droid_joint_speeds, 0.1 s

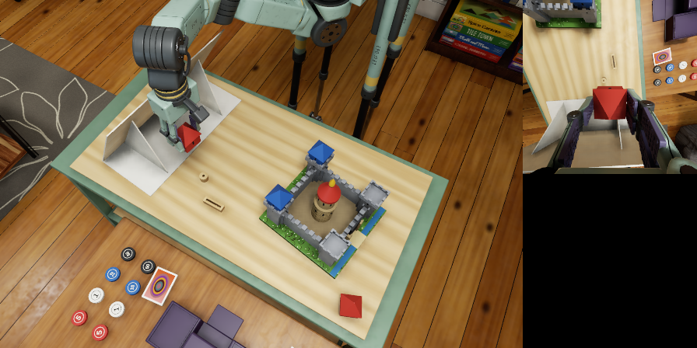R joints 33 119 -80 58 -70 113 -56, 803 1 283, 0 0 -100, 100 -5 0, 48. Torso joints 601. Base. Camera 1083 432 985, -38 -29 -88, -61 79 0

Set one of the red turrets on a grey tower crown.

[0.00, 0.00, 0.00, 0.01, 0.00, 0.00, 0.01, 0.69, 0.000, -0.008, 0.031, 0.00]
